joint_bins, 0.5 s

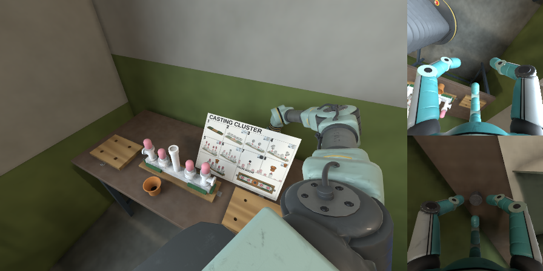R joints 60 79 -93 58 -97 65 82, 347 -710 52, 4 -6 -100, 54 84 -3, 48, tips 0 -32 147, 28 16 147, -28 16 147. L joints 97 70 -82 117 -127 127 86, 400 369 322, 0 0 -100, 11 99 0, 63, tips 0 40 146, 34 -19 146, -34 -20 146. Torso joints 503. Base. Head -38 42. Camera 91 -53 695, 58 -46 -67, -62 -79 0

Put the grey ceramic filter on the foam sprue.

116 119 129 114 140 117 124 76 128 132 128 125 126 128 131 125 128 128 128 128 128 128 128 128 112 128 128 128 128 128 128 128 128 128 128 128 128 128 128 128
